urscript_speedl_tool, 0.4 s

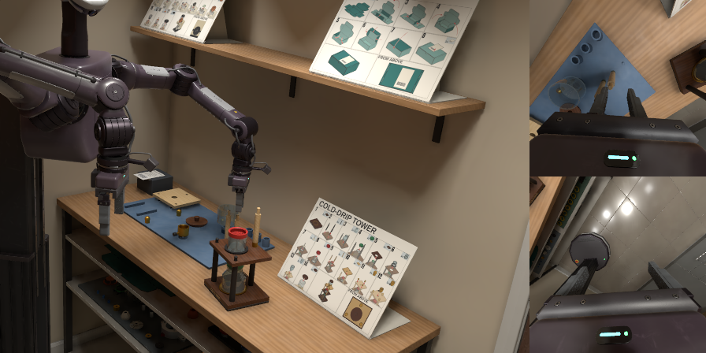R -291 581 1267, 0 100 0, -3 0 -100, 110. L -8 816 1979, 2 100 -1, -11 0 -99, 34. Base. Camera 997, 3 33 94, 100 -10 0

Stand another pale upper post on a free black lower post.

speedl(in_tool([0.000, 0.000, 0.000, 0.00, 0.00, 0.00]), a=5) # right
rq_move(0) # right
speedl(in_tool([-0.011, -0.035, 0.020, 0.00, -0.04, -0.04]), a=5) # left
rq_move(175) # left
set_base([0.000, 0.000, 0.000])
